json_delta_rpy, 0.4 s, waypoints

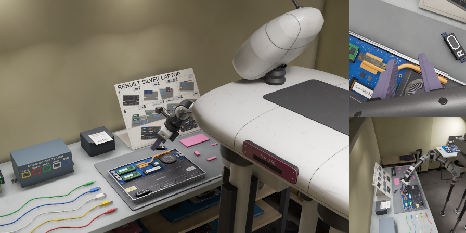R 832 -90 81, 48 31 -82, 53 -85 0, 32. Base. Camera -446 740 962, 73 -53 -44, -59 -81 0

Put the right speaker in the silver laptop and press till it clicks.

{"arm": {"position": {"x": 62.8, "y": -63.1, "z": -23.4}, "rotation": {"roll": -0.5, "pitch": -0.3, "yaw": 14.8}}, "base": {"forward": -0.1, "left": 0.0, "turn_left": 0.0}}
